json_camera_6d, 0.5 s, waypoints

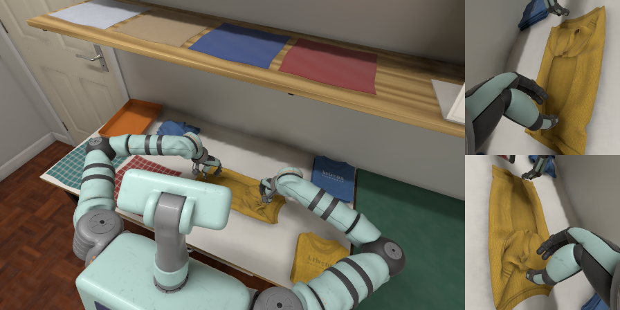R 123 157 883, -3 76 65, -31 -62 72, 30, tips 13 18 105, 18 61 105, 3 61 105. L -86 82 945, -17 71 68, -87 22 -44, 30, tips 13 -18 105, 18 -60 105, 4 -61 105. Base. Camera 1641, 5 -67 -74
{"right": {"position": [0.123, 0.157, 0.883], "rotation": [-0.950, 0.181, -0.256, -0.312, -0.620, 0.720], "gripper": 0.030, "thumb": [0.013, 0.018, 0.105], "index": [0.018, 0.061, 0.105], "middle": [0.003, 0.061, 0.105]}, "left": {"position": [-0.086, 0.082, 0.945], "rotation": [0.463, 0.666, -0.585, -0.871, 0.217, -0.441], "gripper": 0.030, "thumb": [0.013, -0.018, 0.105], "index": [0.018, -0.060, 0.105], "middle": [0.004, -0.061, 0.105]}, "base": [0.000, 0.000, 0.000]}

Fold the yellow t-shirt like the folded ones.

{"right": {"position": [0.159, 0.133, 0.908], "rotation": [-0.824, 0.375, -0.425, -0.566, -0.595, 0.571], "gripper": 0.028, "thumb": [0.012, 0.019, 0.105], "index": [0.018, 0.059, 0.105], "middle": [0.003, 0.060, 0.105]}, "left": {"position": [-0.021, 0.113, 0.915], "rotation": [0.190, 0.722, -0.666, -0.976, 0.069, -0.204], "gripper": 0.027, "thumb": [0.013, -0.019, 0.105], "index": [0.018, -0.060, 0.105], "middle": [0.004, -0.059, 0.104]}, "base": [0.000, 0.000, 0.000]}
